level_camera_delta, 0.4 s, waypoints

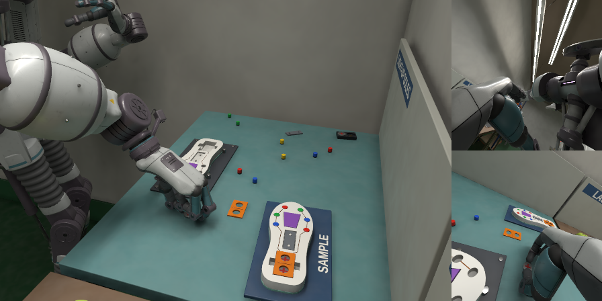R -72 525 659, 8 100 5, 84 -4 -54, 7, tips 24 37 133, 27 76 136, 9 53 84. L -437 180 1163, -78 -1 -63, -52 57 64, 119, tips 21 13 152, 30 -130 154, 6 -130 154. Base. Camera 525, 1 48 88, 100 -1 0

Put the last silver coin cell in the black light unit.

R501484501500499501493t501506498i501494498m500500496 L500500500 B500500500
